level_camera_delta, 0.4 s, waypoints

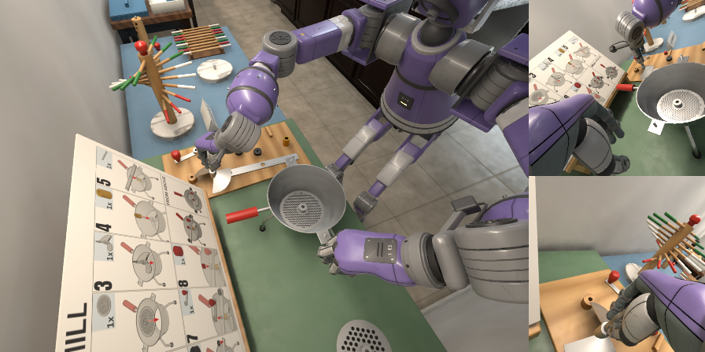R -152 564 424, -6 100 0, -78 -5 63, 3, tips 15 38 124, 24 56 126, 6 55 125, -10 40 64. L 147 440 115, 0 100 0, 95 0 -32, 26, tips 15 -27 125, 23 -67 126, 6 -67 125, -10 -40 66. Base. Camera 1448, 0 83 56, 100 0 0

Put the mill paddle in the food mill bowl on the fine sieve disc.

R527435486500479499497t501511496i498492497m499495497r500500496 L500500500500500500501t500500500i500500500m500500500r500500499
